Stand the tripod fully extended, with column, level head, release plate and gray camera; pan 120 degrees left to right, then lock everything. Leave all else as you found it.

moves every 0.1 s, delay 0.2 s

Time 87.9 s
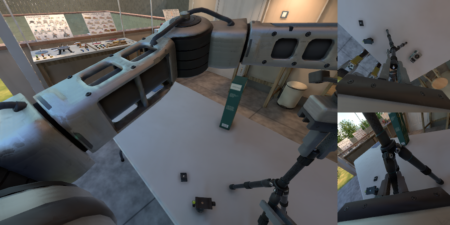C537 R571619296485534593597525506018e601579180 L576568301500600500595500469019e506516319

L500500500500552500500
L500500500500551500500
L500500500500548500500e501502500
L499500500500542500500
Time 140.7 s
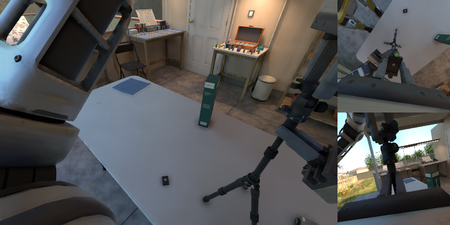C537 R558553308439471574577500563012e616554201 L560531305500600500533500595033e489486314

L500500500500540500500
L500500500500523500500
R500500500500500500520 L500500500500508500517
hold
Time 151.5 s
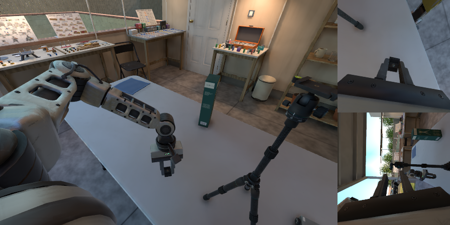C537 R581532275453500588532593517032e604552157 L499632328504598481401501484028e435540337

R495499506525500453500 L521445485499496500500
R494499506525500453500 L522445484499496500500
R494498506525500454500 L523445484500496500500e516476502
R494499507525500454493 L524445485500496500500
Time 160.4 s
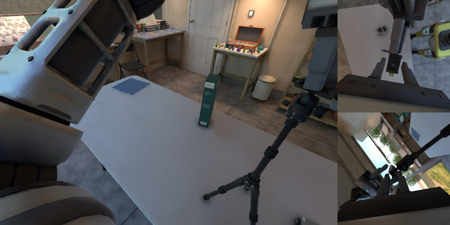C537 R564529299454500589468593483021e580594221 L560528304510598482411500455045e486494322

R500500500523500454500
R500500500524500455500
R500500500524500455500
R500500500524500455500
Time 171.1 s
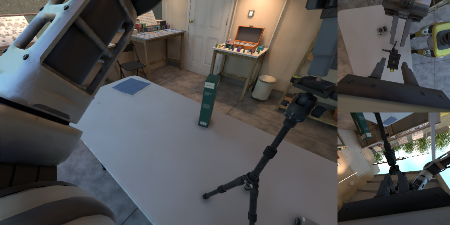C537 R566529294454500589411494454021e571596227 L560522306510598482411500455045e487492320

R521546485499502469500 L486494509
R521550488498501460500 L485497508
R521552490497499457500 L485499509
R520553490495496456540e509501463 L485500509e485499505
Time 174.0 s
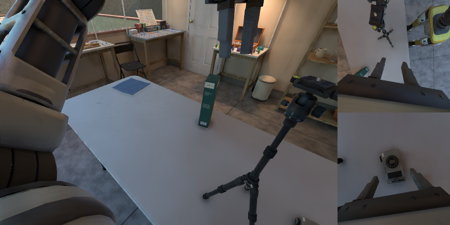C537 R610641277519593531585500447086e591590187 L531521322510598482411501455045e459496330

R503517506
R502510503
R500503501500500500468
hold
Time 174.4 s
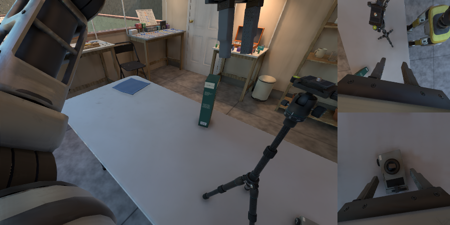C537 R611649280519593531585500447086e590592191 L531521322510598482411501455045e459496330

hold
hold
R500498500
R500489500500500500492
R501479500
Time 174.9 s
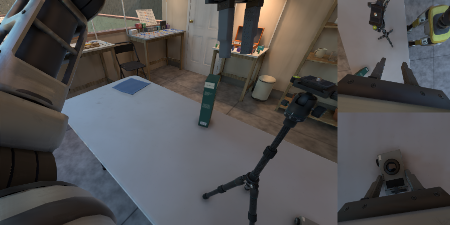C537 R612650280520593531585500447062e589592192 L531521322510598482411501455045e459496330

R500475501 L500500499499500499500
R498473501501499501500e504497499 L501499498499501498500
R494463503504497505500 L505497495498503495500
R489453505506494510500 L509495491497504493500
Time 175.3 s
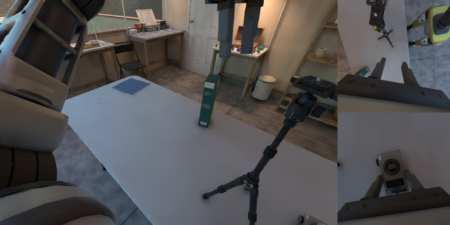C537 R611643280519593531585500447062e591591191 L531521322510598481411501455045e459496330

R485446507509489516500 L512493487498505493500
R482443508513486521500 L516491484499505493500e505495497
R481441508514485523500 L519489480501505493500
R480441507514485522500 L521488478503505494514
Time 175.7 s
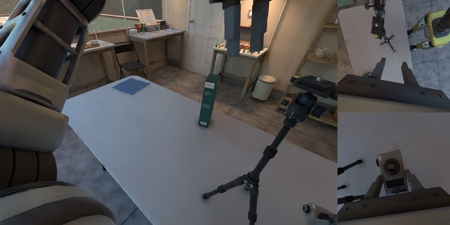C537 R607624282503592540588517455062e595587189 L534519319517596477409507460045e459497331

R481440507513486521500e506495511 L523487477505505494500
R481440507512487521500e504497517 L524487477508505495500
R480439507512487520500e504497520 L525487476510505497500
R481439506512488519500 L525486476512506498500
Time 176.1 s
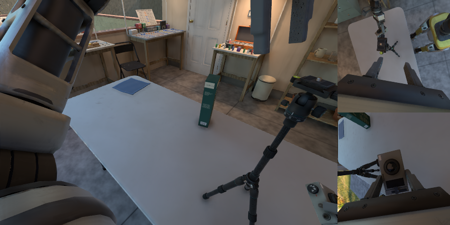C537 R599599285465577553584551481062e599583191 L543514310525595480407517467059e465493328

R482440506511488518500 L526487476515506499500
R482440506511488518500 L525487477517505501500
R482440505511489517500 L524488479519504503500
R482440504510490516500e500494529 L523490481521504504500e529480459
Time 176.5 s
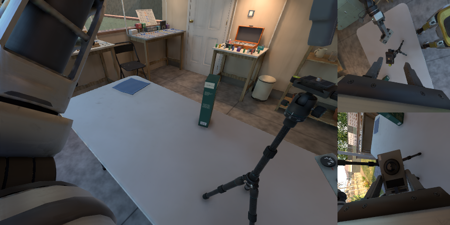C537 R591573287436554555567574506062e601581200 L554508299526596495405525479059e476485319

R482440504509490516500e499493532 L521492484522504506500
R483441504509490516500e498491532 L518493487523503507500
R484442504509490515500 L516496491521502507500
R484445503508490515500 L514500494517502506500
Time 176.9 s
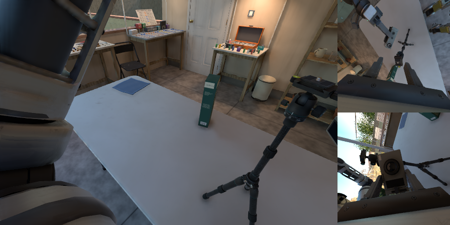C537 R583547289417528549545585527062e602578213 L564504291520595523403523493059e489477302

R487456503507491514500 L509503498510501503500
R492470502506493511500 L505505501
R496485501503496506500 L502504501
R499495500501498502500
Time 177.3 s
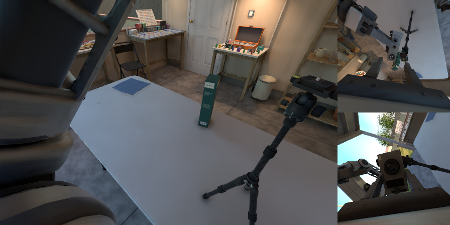C537 R576525291407503538520588542062e601573225 L570503288513588545401515500059e498476289

hold
hold
hold
L503510506500501500500
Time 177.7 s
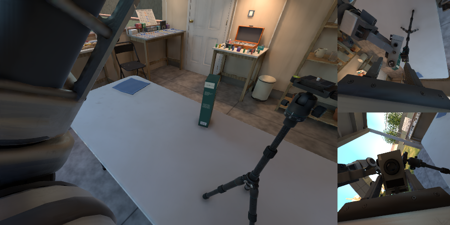C537 R576521291406497534514588546062e600572228 L570504289514588546401515500059e499476289

L505519512
L505522513
R500499500500500501500 L503518510
L501510505
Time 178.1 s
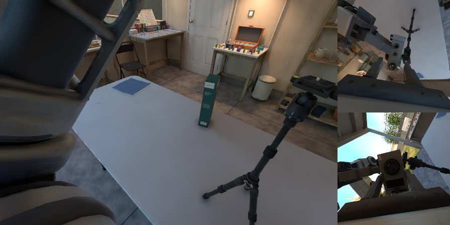C537 R576521291406498534514588545062e600572228 L572510292514588545401515501059e499478292

L500503501500500500470
hold
hold
R500500500
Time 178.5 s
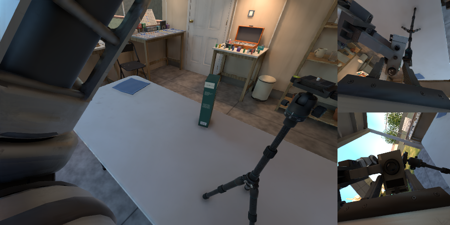C537 R576521291406497534514588545062e600572228 L572513294514588545401515501036e499479295

R500500500501500500522
hold
R500500500500500500500
hold
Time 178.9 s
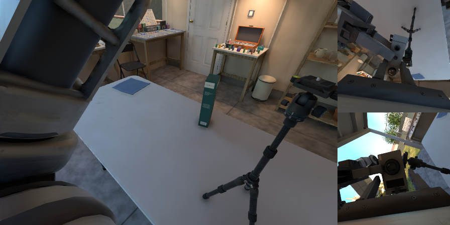C537 R576521291406497534513588546084e600572228 L572514294514588546401515501034e499479295

R501501500
R510501497
R519501493
R520502492 L499498501500498499500
R515505495502501499500 L497497503498496499500
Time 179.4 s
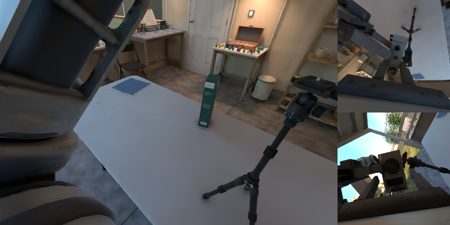C537 R578521290406497534513588546084e600572227 L572514294514588545401515501034e499479295

R504516503512501495500 L490492510494491499500
R494528510524502491500e485518505 L484488517490486499500
R484536516532502487500e477524507 L480486521486484499500
R477538518536502485460e475525507 L479486521483484500500
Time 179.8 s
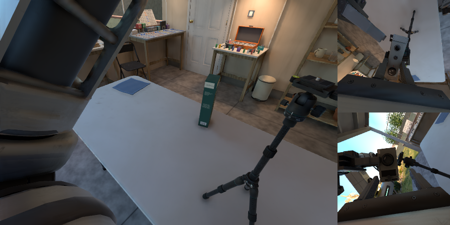C537 R583526289406497534518581556084e601572226 L570511297511590541402516490034e498479296

R474539519536502484460e474524506 L481489520481485501500e490502514
R474538520535503484475 L484493518481486501500e492503512
R475533519532502484500 L487499513482488502500e495506513
R477527517527501486500 L490505509485491502500
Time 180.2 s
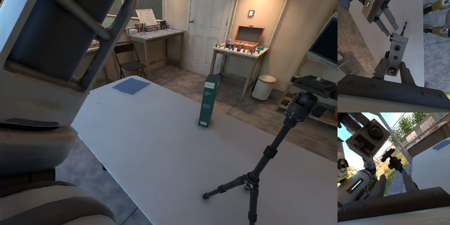C537 R573542297407499537534537587044e591583229 L561507305503598518407509464034e494480302

R483517512517501491500 L495508506492495501500
R489510507507501496500 L498507502
hold
L500500500
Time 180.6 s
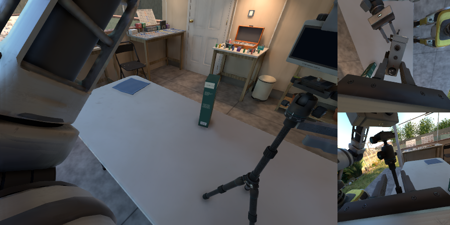C537 R565552303408502539539501592038e582588230 L558509309500600500412500453034e492483308

hold
L500500500
hold
L500499499499500500500
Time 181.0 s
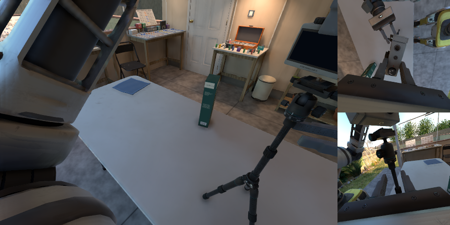C537 R564553304408502539539500592038e581589230 L558510309500600501412501453034e491483309

hold
hold
R494500502 L500501499
R488501504500499499500 L499503499
R486501505 L499504500
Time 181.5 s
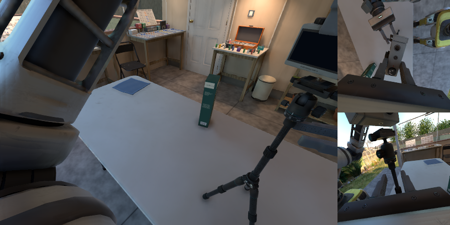C537 R564553304408502539539500592038e581589230 L558510309500600500412500453034e491483309

R487500505500499499500 L499504500
R488501505 L500503500
R490500504 L500502500
R494500502 L500501500
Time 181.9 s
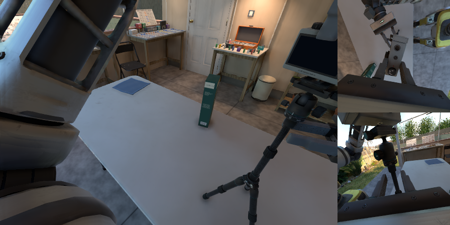C537 R559553306408503538538500593038e580589231 L558511309500600500412500453034e491484310

R498500500500500500472
R500500500
hold
hold
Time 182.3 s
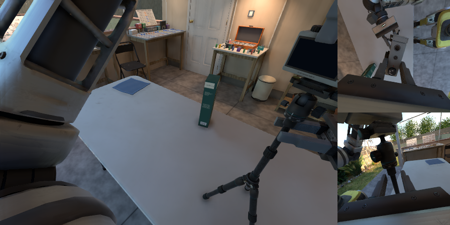C537 R556553307407504538538500593026e578590232 L558512309501600500412501453034e491484310

L500501500500504501500
R500500500500500500497 L501501500500521501500
R500500500500500500507 L503501501500540501500
L505501501499549501500e508505498
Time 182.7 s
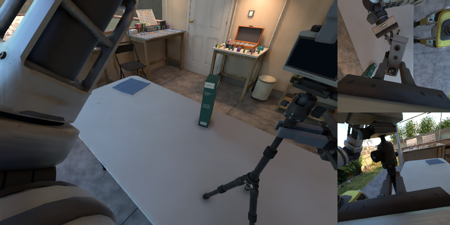C537 R556553307407504538538500593012e578590232 L558512309500600500411500455034e491484310

L505501500500551501500e507500494
L505501498500551501500e507501495
L504501498500551501500e507503497
L504501497500551501500e505500495
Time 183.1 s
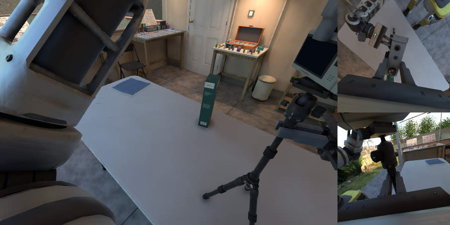C537 R556553307407504538538500593012e578590232 L560512309500600500402500519034e494486310

L503501496500551501500e505501496
L502501495500551501500e504502498
L501501495500550501500e502500497
L500501495500550501500e501500498
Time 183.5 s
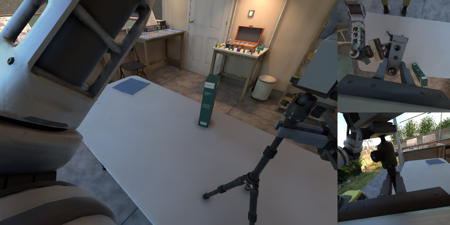C537 R556553307407504538538500593012e578590232 L562512308500600500442500581034e496486308

L499501495500551501500e500499499
L498501495500551501500e499498500
L497501495500551501500e498500501
L496501496500551501500e496498500
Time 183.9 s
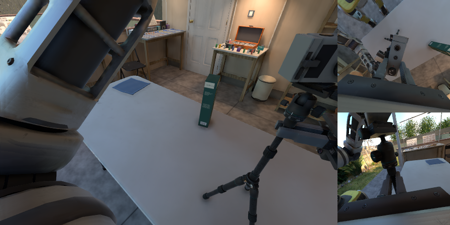C537 R556553307407504538538500593012e578590232 L563512305500600500513500599034e497486308

L495501497500550501500e496499502
L495501498500550501500e495499502
L494501498500550500500e494498503
L494501499500550500500e493499505
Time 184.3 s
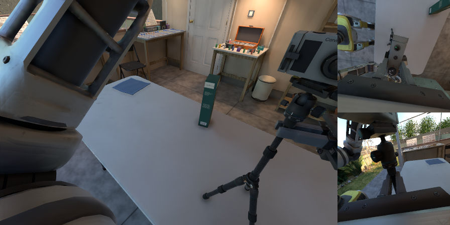C537 R556553307407504538538500593012e578590232 L561512303500600500578500563034e495485308

L493501500500551500500e493499505
L494501502500551500500e494501505
L494501503500550500500e494499503
L495501504500550500500e495500504
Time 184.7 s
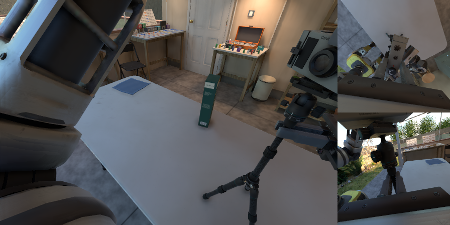C537 R556553307407504538538500593012e578590232 L559512302500600500600500492034e493485310

L495501504500550500500e495500505
L496501505500550500500e496500504
L497501505500549500500e498503505
L498501505500545500500e501506506
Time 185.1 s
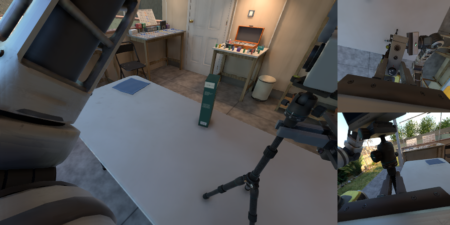C537 R556553307407504538538500593012e578590232 L557512304500600500567500426034e490485311

L499501505500539500500e502506506
L499501503500524500500
L500501501500509500500
hold
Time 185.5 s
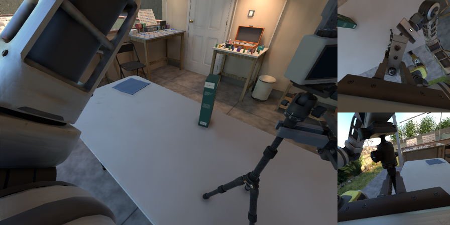C537 R556553307407504538538500593012e578590232 L556512306501600500507500400034e490486313

hold
hold
L500501500500499500540
L500501500500499500540
L500501500500500500540
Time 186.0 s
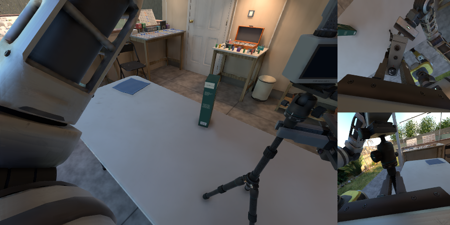C537 R556553307407504538538500593012e578590232 L556512306501600500499500400034e490487314

L500500500500500500511
hold
hold
L500497498500488500500
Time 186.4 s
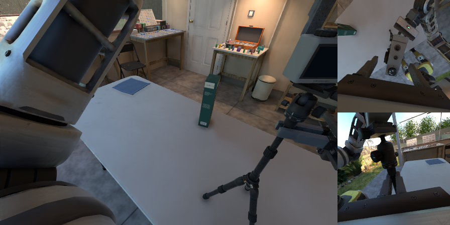C537 R556553307407504538538500593012e578590232 L556512306501600500499500400084e490487314

L501491496500466500500
L502486495500451500500e502487485
L503486495500447500500e503486482
L504490496500446500500e503489484
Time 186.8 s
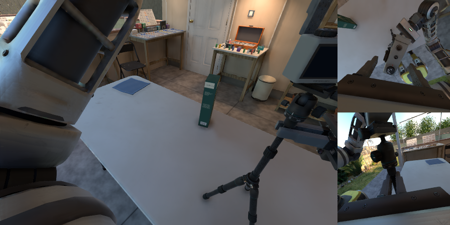C537 R556553307407504538538500593012e578590232 L556511305500600500522500402084e491486312

L505495498500446500500e504493488
L505498501500446500500e504495490
L505500502500446500500e504496491
L504500504500446500500e503496492
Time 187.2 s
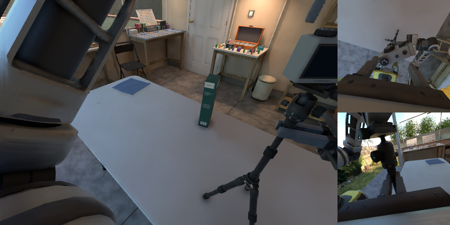C537 R556553307407504538538500593012e578590232 L558506304500600501585500448084e492481306

L502499504500446500500e501496493
L500499504500446500500e499496494
L499500503500446500500e498495494
L500504502500446500500
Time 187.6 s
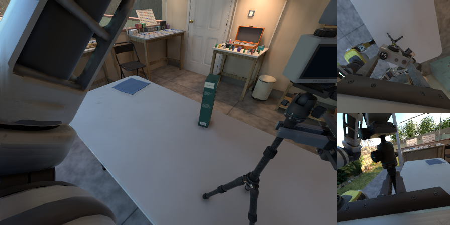C537 R556553307407503538538500593012e578590232 L559506305500600500597500526084e493479302

L500510501500446500500e494495498
L500513501500449500500e492494498
L499512500501454500500e493495498
L499509500500466500460e496499501
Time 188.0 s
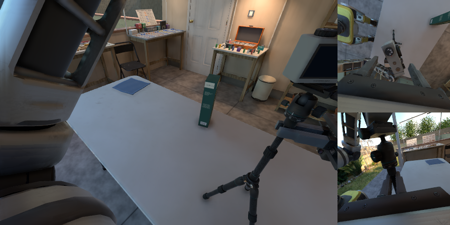C537 R556553307407503538538500593012e578590232 L559508306499600500548500587084e492477300

L500504500500484500460
L500501500500496500460
L500500500500500500478
L500500500
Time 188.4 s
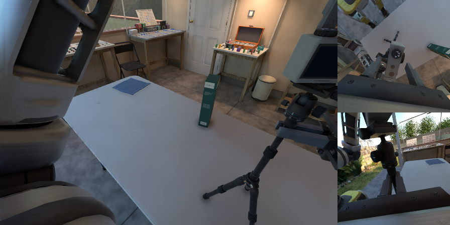C537 R556553307407504538538500593012e578590232 L559512306499600500501500600051e490476300

hold
L500500500500512500500
L500500500500534500494
L500500500500549500500e501506509
